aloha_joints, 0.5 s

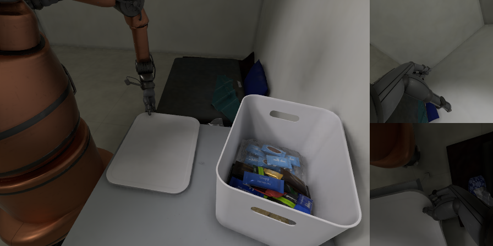R joints 34 90 -4 71 -61 48 2, 259 -372 10, -86 -38 -34, 32 12 -94, 0, tips 13 31 104, 24 45 104, 4 42 104, -9 34 51. L joints 17 56 6 119 123 75 -95, 509 28 437, 17 -97 17, -98 -16 6, 81, tips 13 10 103, 18 -89 104, 3 -89 105, -11 -90 102. Torso joints 28. Camera -418 -660 585, 74 14 -66, 18 -98 -1
[0.296, 0.979, 0.106, 2.079, 2.154, 1.315, -1.652, 1.00, 0.013, 0.010, 0.103, 0.018, -0.089, 0.104, 0.003, -0.089, 0.105, -0.011, -0.090, 0.102, 0.597, 1.578, -0.071, 1.235, -1.067, 0.833, 0.032, 0.00, 0.013, 0.031, 0.104, 0.024, 0.045, 0.104, 0.004, 0.042, 0.104, -0.009, 0.034, 0.051, 0.028]

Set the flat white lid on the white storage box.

[0.297, 0.979, 0.106, 2.078, 2.154, 1.315, -1.651, 1.00, 0.013, 0.010, 0.103, 0.018, -0.089, 0.104, 0.003, -0.089, 0.105, -0.011, -0.090, 0.102, 0.588, 1.560, -0.069, 1.256, -1.049, 0.869, 0.018, 0.00, 0.018, 0.062, 0.087, 0.017, 0.033, 0.099, 0.004, 0.030, 0.097, -0.009, 0.035, 0.048, 0.028]
